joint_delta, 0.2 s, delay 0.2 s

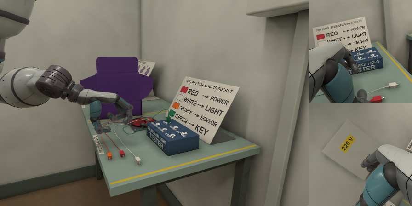R joints 41 -14 -10 129 -7 -77 83, 691 -5 612, 68 73 -9, 73 -69 0, 119, tips 21 -13 152, 30 130 154, 6 130 155. L joints 20 34 -37 117 -4 -58 73, 630 109 85, 35 -31 -88, -93 -26 -28, 28, tips 24 -25 134, 25 -92 135, 9 -54 93. Torso joints 560. Camera 569 -519 335, 28 93 -25, 96 -29 1

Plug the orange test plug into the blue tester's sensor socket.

R500500500500499500500500t500500500 L392441581504502535666501t501500500i500501500m500500500
